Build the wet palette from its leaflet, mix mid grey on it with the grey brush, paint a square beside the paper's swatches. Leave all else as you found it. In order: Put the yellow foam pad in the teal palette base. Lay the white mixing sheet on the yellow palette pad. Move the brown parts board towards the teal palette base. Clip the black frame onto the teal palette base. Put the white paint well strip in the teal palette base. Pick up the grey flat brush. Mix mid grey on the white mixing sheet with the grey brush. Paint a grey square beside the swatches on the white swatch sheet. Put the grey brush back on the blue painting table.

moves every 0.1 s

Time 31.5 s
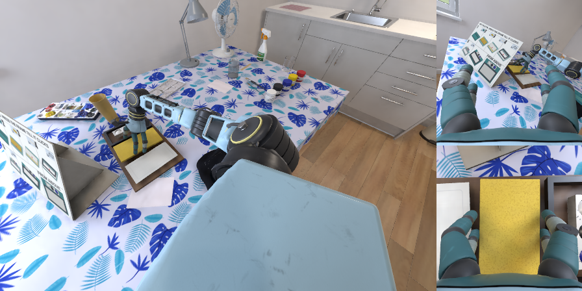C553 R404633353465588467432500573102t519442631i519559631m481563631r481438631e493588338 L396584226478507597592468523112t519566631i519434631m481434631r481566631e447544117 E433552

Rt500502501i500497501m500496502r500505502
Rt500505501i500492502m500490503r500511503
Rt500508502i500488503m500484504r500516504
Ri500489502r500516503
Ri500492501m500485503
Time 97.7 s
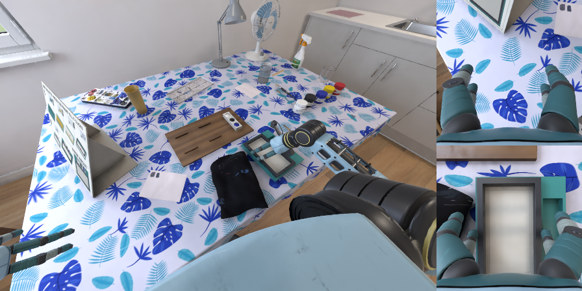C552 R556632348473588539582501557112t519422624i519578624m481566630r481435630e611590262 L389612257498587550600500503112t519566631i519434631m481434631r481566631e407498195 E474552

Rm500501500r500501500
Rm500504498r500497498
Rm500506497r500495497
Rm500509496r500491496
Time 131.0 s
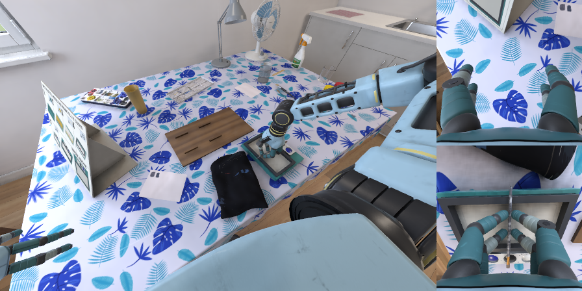C552 R555633344499600500444500583003t519492631i519511631m481510631r481490632e600528306 L389612257498587550600500503112t519566631i519434631m481434631r481566631e408498195 E474552

Rt500503499i500496498m500495498r500505498
Rt500507496i500489494m500488494r500512494
Rt500511493i500482490m500481490r500518490
Rt500512493i500481490m500481489r500519489
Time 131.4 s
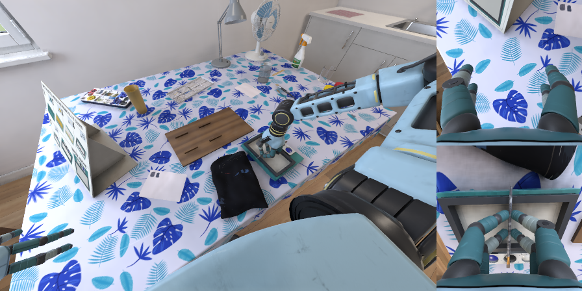C552 R555633344499600500444500583000t519493631i519510631m481509631r481491631e600528306 L389612257498587550600500503112t519566631i519434631m481434631r481566631e408498196 E474552

Rt500511494m500481490
Rr500518490
hold
hold
R500492499
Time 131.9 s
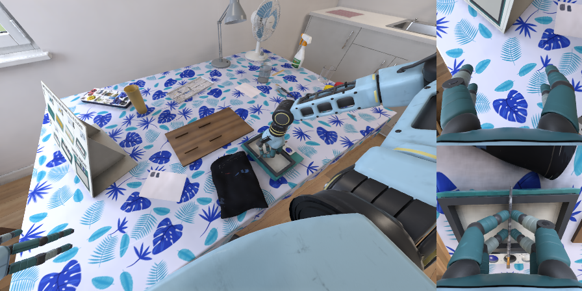C552 R555633344499600500444500583000t519494630i519509630m481509631r481491631e600528306 L389612257498587550600500503112t519566631i519434631m481434631r481566631e408498195 E474552

R499485500500501500500
R495480504499505502500
R491479510498510504500e499496499
R488480517497515506500
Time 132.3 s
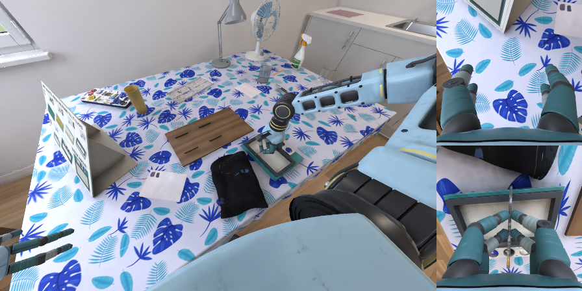C552 R553628345497600499450500586000t519494630i519509630m481509631r481491631e601527305 L389612257498586550600500503112t519566631i519434631m481434631r481566631e408498196 E474552

R486481522496519508500
R485483525496521509500
R486485526497522510500
R488486527497523511500
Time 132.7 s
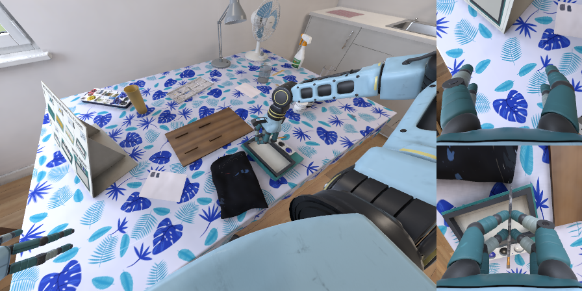C552 R548622353487599496471500596000t519494630i519509630m481509631r481491631e600529306 L389612257498587550600500503112t519566631i519434631m481434631r481566631e408498195 E474552

R490487528498523511500
R492488528499523511500
R494489527500523511500
R495490526501523511500
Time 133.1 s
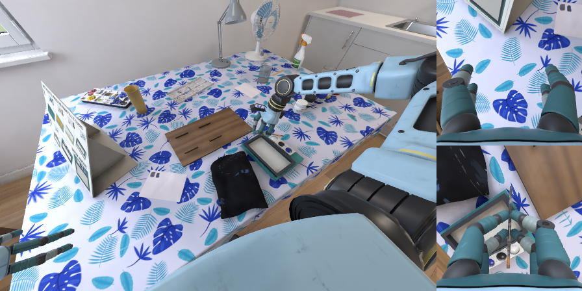C552 R545619363474597499497500600000t519494630i519509630m481509631r481491631e600532307 L389612257498587550600500503112t519566631i519434631m481434631r481566631e408498195 E474552

R497490526501523511500
R499491525502523511500
R501491524502523511500
R503491523503523511500e506504495
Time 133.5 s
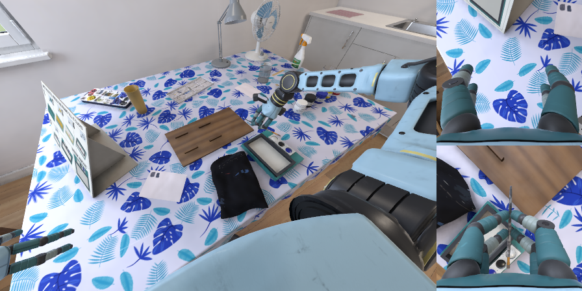C552 R544616371463593508522500597000t519494630i519509630m481509631r481491631e602534307 L389612257498587550600500503112t519566631i519434631m481434631r481566631e408498195 E474552

R505491522504523510500e507504494
R506491520505522510500e508504492
R506492518505521510500
R506493514505519508500
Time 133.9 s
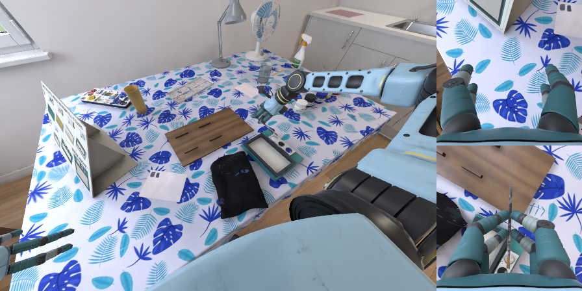C552 R546613378457587522545500589000t519494630i519509630m481509631r481491631e604535305 L389612257498587550600500503112t519566631i519434631m481434631r481566631e408498195 E474552

R505495510504515506500
R503496505
R502498502501505502500
Rt500510496m500481490
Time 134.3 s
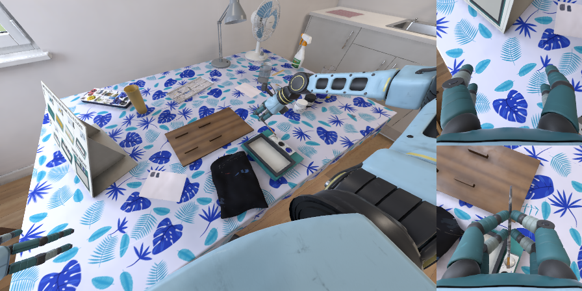C552 R547612381456585529555500584000t519494630i519509630m481509631r481491631e606536303 L389612257498587550600500503112t519566631i519434631m481434631r481566631e408498195 E474552

hold
R500499499501500500500
hold
hold
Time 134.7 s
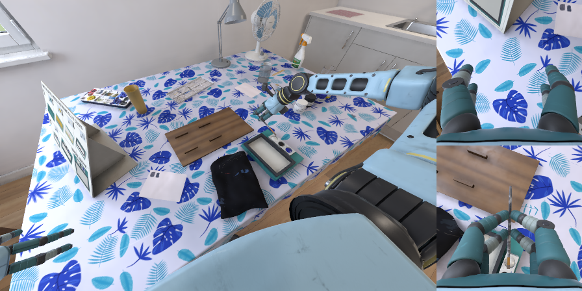C552 R547612381456585529555500584000t519493631i519509630m481508631r481491631e606536303 L389612257498587550600500503112t519566631i519434631m481434631r481566631e408498195 E474552

R500499499
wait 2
R501507500
R501515501
R501518501
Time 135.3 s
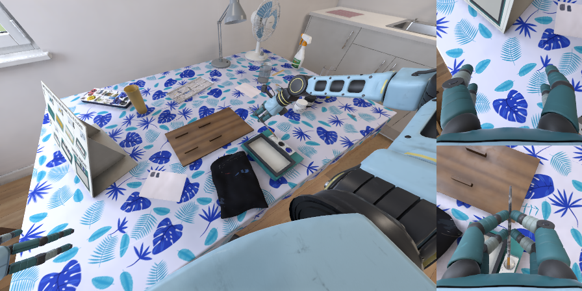C552 R547614381456585529555500584000t519493631i519509630m481508631r481491631e606537304 L389612257498587550600500503112t519566631i519434631m481434631r481566631e408498195 E474552

R502515500
R502509499
R503504499
R502501500
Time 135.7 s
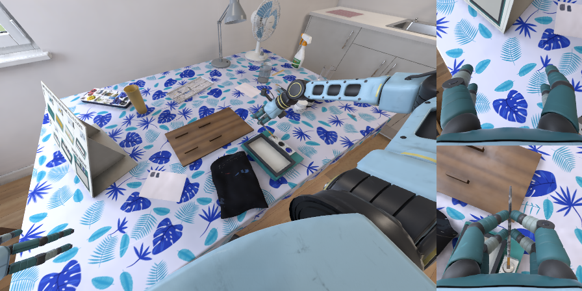C552 R548618381456585529555500584000t519493631i519509630m481508631r481491631e606539304 L389612257498587550600500503112t519566631i519434631m481434631r481566631e408498195 E474552

R501500502
R499499501
R498499500
R498499498
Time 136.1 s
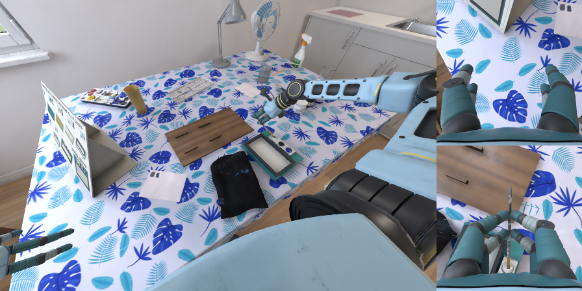C552 R547618382456585529555500584000t519493631i519509630m481508631r481491631e605539305 L389612257498587550600500503112t519566631i519434631m481434631r481566631e408498195 E474552

R499499496
R501499497
R502499498
R502499500
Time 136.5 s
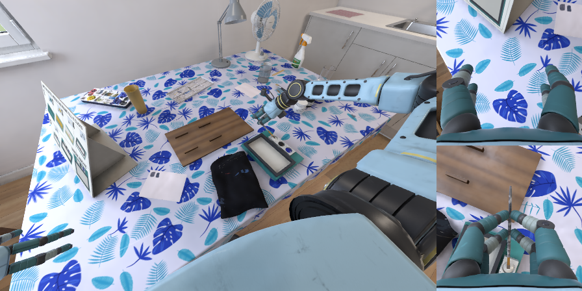C552 R548618382456585529555500584000t519493631i519509630m481508631r481491631e605539305 L389612257498587550600500503112t519566631i519434631m481434631r481566631e408498195 E474552

R501499501
R499499501
R498499500
R498499498
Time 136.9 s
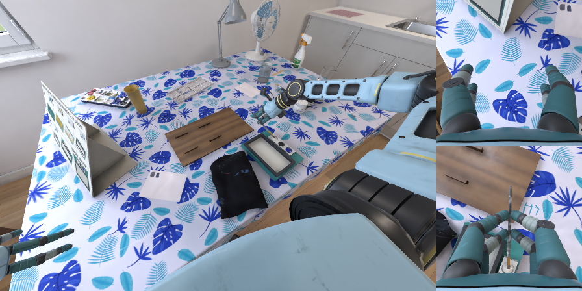C552 R547618382456585529555500584000t519493631i519509630m481508631r481491631e605539305 L389612257498587550600500503112t519566631i519434631m481434631r481566631e408498195 E474552

R499499496
R501499496
R503499498
R503500500
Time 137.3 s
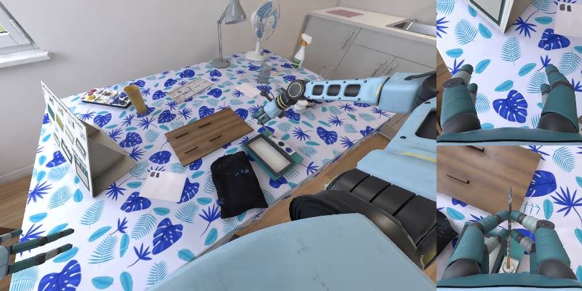C552 R548618382456585529555500584000t519493631i519509630m481508631r481491631e606539304 L389612257498587550600500503112t519566631i519434631m481434631r481566631e408498195 E474552

R501500501
R499499501
R497499500
R498499498
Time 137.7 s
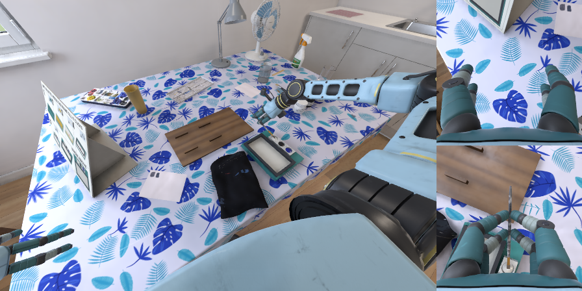C552 R547618382456585529555500584000t519493631i519509630m481509631r481491631e605539305 L389612257498587550600500503112t519566631i519434631m481434631r481566631e408498195 E474552

R499499496
R502499497
R503499498
R502499500
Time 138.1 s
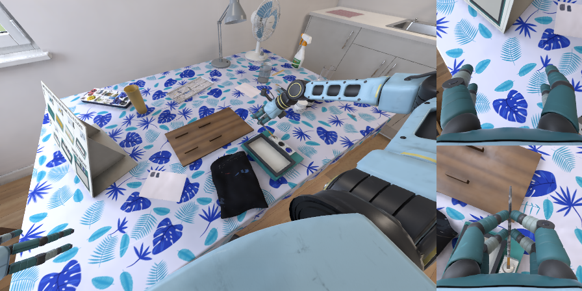C552 R548618382456585529555500584000t519493631i519509630m481508631r481491631e606539304 L389612257498587550600500503112t519566631i519434631m481434631r481566631e408498195 E474552

R501498501
R498492498
R494487492
R484487480e500483494
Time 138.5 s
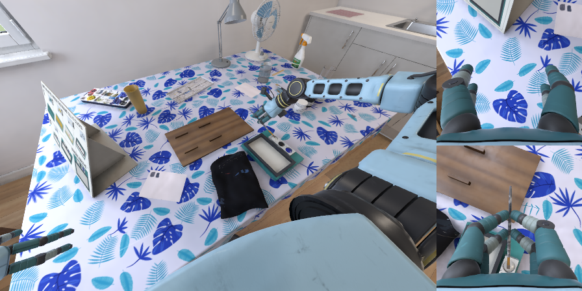C552 R547616381456585530555500584000t519493631i519509630m481509631r481491631e606538304 L389612257498587550600500503112t519566631i519434631m481434631r481566631e408498195 E474552

R475491468
R469497460
R469502459
R476510468
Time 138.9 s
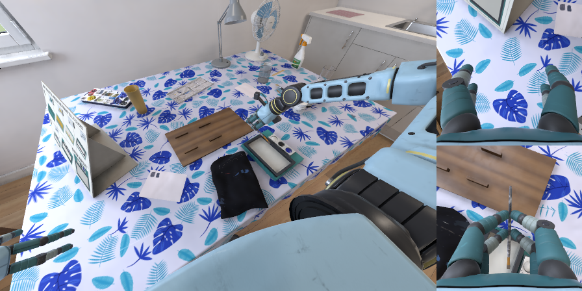C552 R538615369456585530555499583000t519493631i519509630m481508631r481491631e604530302 L389612257498587550600500503112t519566631i519434631m481434631r481566631e408498195 E474552

R485516480
R494518490
R499515496
R503509499
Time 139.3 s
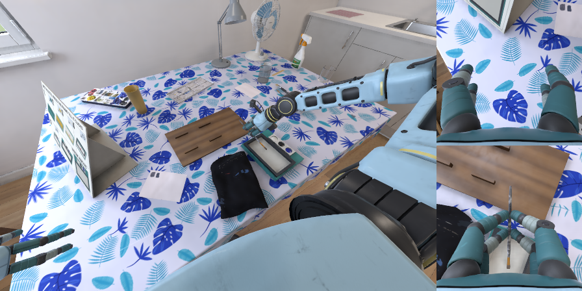C552 R535620366456585530555499584000t519493631i519509630m481508631r481491631e601528304 L389612257498587550600500503112t519566631i519434631m481434631r481566631e408498195 E474552

R506504500t500510495m500480489
R507500503
R505499505
R501500506
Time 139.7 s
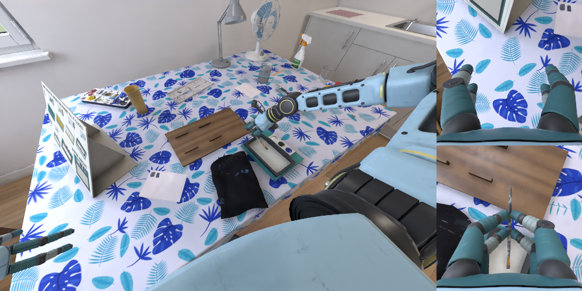C552 R537621367456585529555500584000t519493630i519509630m481508631r481491631e603530304 L389612257498587550600500503112t519566631i519434631m481434631r481566631e408498195 E474552

R496500506
R493500502
R492499497
R495499493
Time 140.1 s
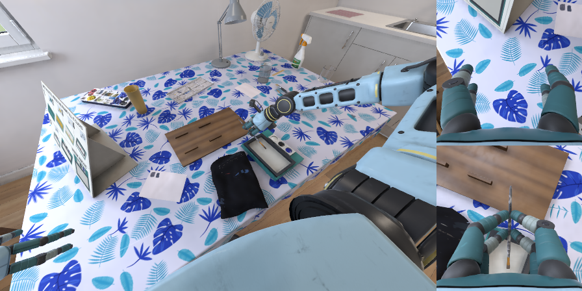C552 R535621368456585529555500584000t519493630i519509630m481508631r481491631e602530305 L389612257498587550600500503112t519566631i519434631m481434631r481566631e408498195 E474552

R499498491
R502499493
hold
hold
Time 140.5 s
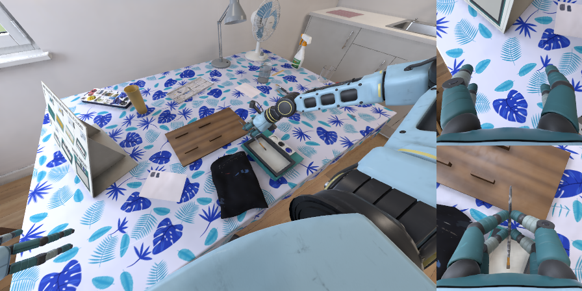C552 R535621366456585530555500584000t519493630i519509630m481508631r481491631e602529305 L389612257498587550600500503112t519566631i519434631m481434631r481566631e408498195 E474552

hold
R500499499
hold
R500494499e498495499
R500486499
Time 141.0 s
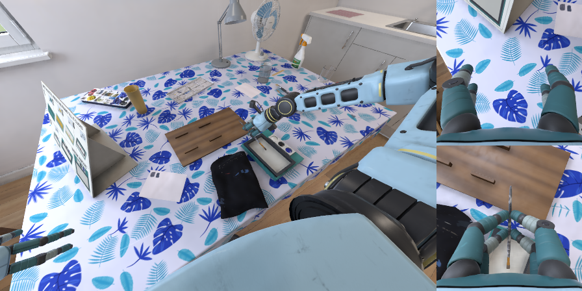C552 R535620366456585529555500584000t519493630i519509630m481508631r481491631e601529305 L389612257498587550600500503112t519566631i519434631m481434631r481566631e408498195 E474552

R506481506
R515481517
R524486528
R529493535
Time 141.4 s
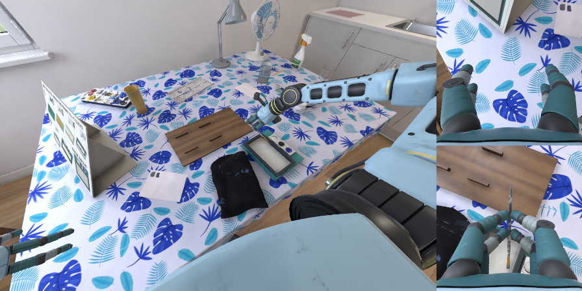C552 R540615372456585529555500584000t519493630i519509630m481508631r481491631e605530302 L389612257498586550600500503112t519566631i519434631m481434631r481566631e408498196 E474552

R528499534
R523505528
R516508518
R509509509
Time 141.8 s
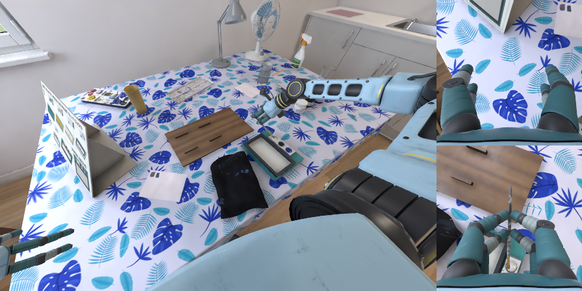C552 R546617381455585529555500584000t519493630i519509630m481508631r481491631e606539304 L389612257498587550600500503112t519566631i519434631m481434631r481566631e408498195 E474552

R505507504
R503505501
R503502501
R502500501
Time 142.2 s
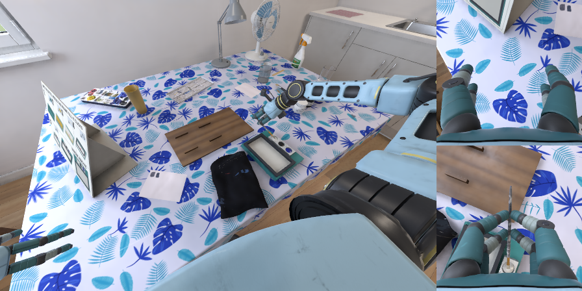C552 R548618382456585529555500584000t519493630i519509630m481508631r481491631e606540304 L389612257498587550600500503112t519566631i519434631m481434631r481566631e408498195 E474552

R500499501
R498499500
R497499499
R498499497
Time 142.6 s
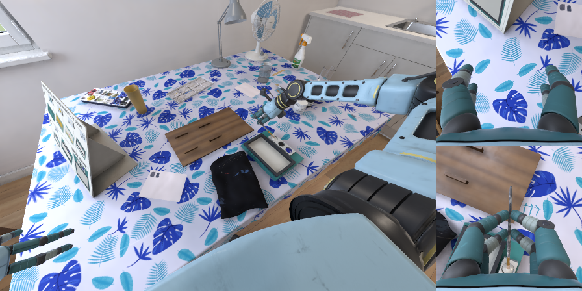C552 R547618382456585529555500584000t519493630i519509630m481508631r481491631e605540305 L389612257498587550600500503112t519566631i519434631m481434631r481566631e408498195 E474552

R500499496
R502499497
R503499499
R502499501
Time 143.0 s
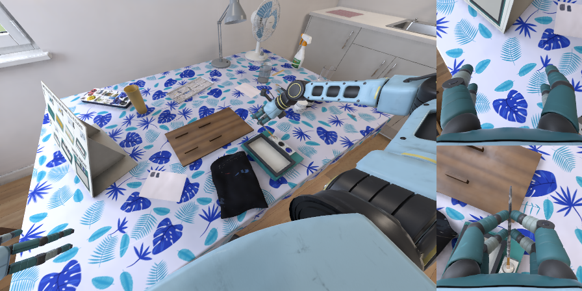C552 R548618382456585529555500584000t519493630i519509630m481508631r481491631e606540304 L389612257498587550600500503112t519566631i519434631m481434631r481566631e408498195 E474552

R500499501
R498499501
R498499499
R499500497
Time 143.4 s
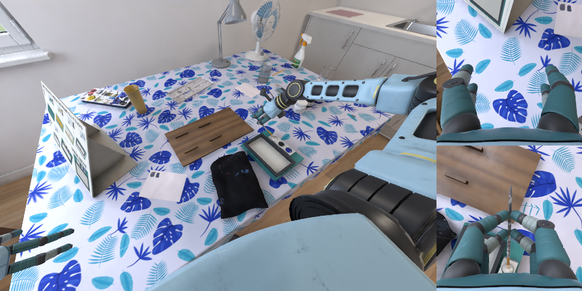C552 R547618382456585529555500584000t519493630i519509630m481508631r481491631e605540305 L389612257498587550600500503112t519566631i519434631m481434631r481566631e408498195 E474552

R500499496
R502499497
R502499499
R502499501
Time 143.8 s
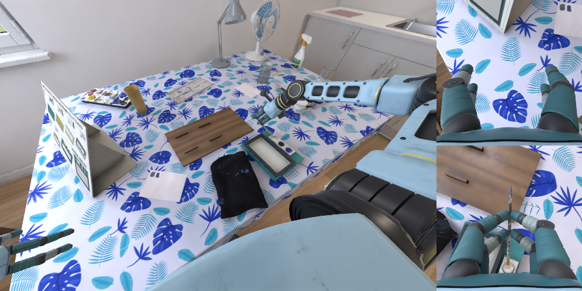C552 R547618382456585529555500584000t519493630i519509630m481508631r481491631e606540304 L389612257498587550600500503112t519566631i519434631m481434631r481566631e408498195 E474552

R500499501
R498499500
hold
R498500497
